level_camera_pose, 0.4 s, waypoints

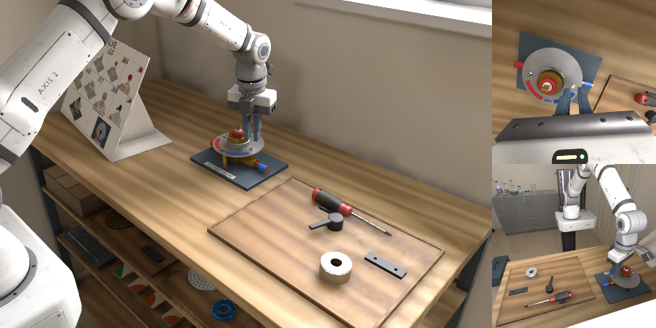R 12 531 1012, 1 100 1, 92 0 -39, 14. Base. Camera 639, 0 52 85, 100 1 0
R503633503501600501592500461014 B500500500

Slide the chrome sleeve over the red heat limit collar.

R507620488492599514592512462014
